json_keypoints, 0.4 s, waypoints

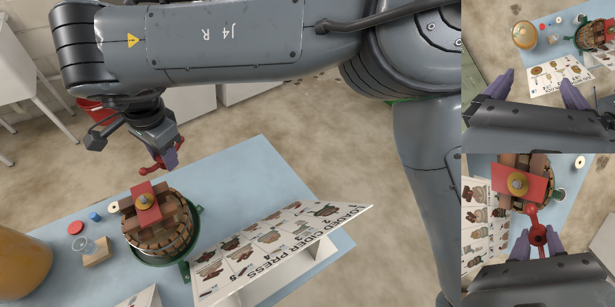R 532 -38 328, 1 0 -100, 91 42 1, 34. L 434 442 563, 18 -11 -98, -48 -88 1, 94. Base. Head -29 53. Camera 225 -36 706, 53 -29 -80, -48 -88 0
{"right": {"points": [530.6, -37.4, 448.1, 507.2, -49.1, 327.9, 556.2, -26.5, 328.2]}, "left": {"points": [412.3, 455.8, 680.5, 407.2, 392.1, 564.0, 461.5, 492.3, 562.6]}, "base": [0.0, 0.0, 0.000], "head": [-0.499, 0.925]}

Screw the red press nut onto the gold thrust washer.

{"right": {"points": [483.5, 24.8, 462.1, 474.9, 20.0, 342.0, 492.6, 29.6, 342.1]}, "left": {"points": [412.2, 456.0, 680.6, 407.1, 392.2, 564.1, 461.4, 492.5, 562.7]}, "base": [0.0, -0.2, 0.000], "head": [-0.497, 0.925]}
